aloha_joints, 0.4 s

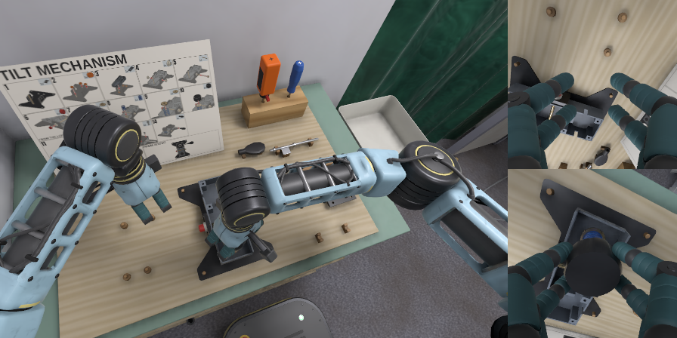R joints 82 -3 -85 85 81 -94 -27, 388 112 112, 1 1 -100, -41 91 0, 36, tips 19 -26 131, 19 27 131, -19 27 131, -19 -26 131. L joints 79 53 -69 96 86 -103 -118, 497 261 164, -2 -2 -100, 94 34 -2, 34, tips 19 25 131, 19 -25 131, -19 -25 131, -19 25 131. Torso joints 639. Base. Camera 253 182 692, 42 -25 -87, -33 -94 11
[1.380, 0.922, -1.206, 1.675, 1.498, -1.791, -2.067, 0.30, 0.019, 0.025, 0.131, 0.019, -0.025, 0.131, -0.019, -0.025, 0.131, -0.019, 0.025, 0.131, 1.439, -0.056, -1.487, 1.477, 1.421, -1.640, -0.469, 0.32, 0.019, -0.026, 0.131, 0.019, 0.027, 0.131, -0.019, 0.027, 0.131, -0.019, -0.026, 0.131, 0.639, 0.000, 0.000, 0.000]

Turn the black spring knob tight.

[1.381, 0.920, -1.207, 1.674, 1.497, -1.792, -2.067, 0.31, 0.019, 0.025, 0.131, 0.019, -0.025, 0.131, -0.019, -0.024, 0.130, -0.019, 0.025, 0.131, 1.390, -0.071, -1.438, 1.463, 1.365, -1.697, 0.613, 0.19, 0.019, -0.018, 0.128, 0.019, 0.015, 0.128, -0.019, 0.015, 0.128, -0.019, -0.014, 0.128, 0.639, 0.000, 0.000, 0.000]
